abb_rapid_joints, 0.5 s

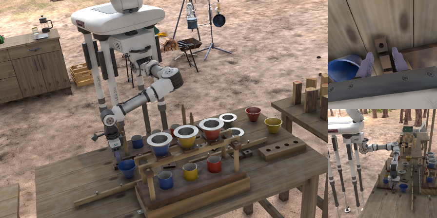R joints -2 95 104 104 -92 -75 1, 568 -369 61, 0 1 -100, -98 21 0, 43. Torso joints 653. Base. Camera 1960 -832 1010, -79 43 -45, 53 84 -12
MoveAbsJ [-2.0,95.1,104.3,104.0,-91.6,-75.2,1.1], vmax, fine, tool0;
g_MoveTo 42.9;
Set_torso [653.2];
Set_base [0.0,0.0,0.0];

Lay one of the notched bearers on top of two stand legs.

MoveAbsJ [-1.5,93.8,105.5,103.3,-90.1,-74.4,1.1], vmax, fine, tool0;
Set_torso [658.5];
Set_base [0.0,0.2,0.0];
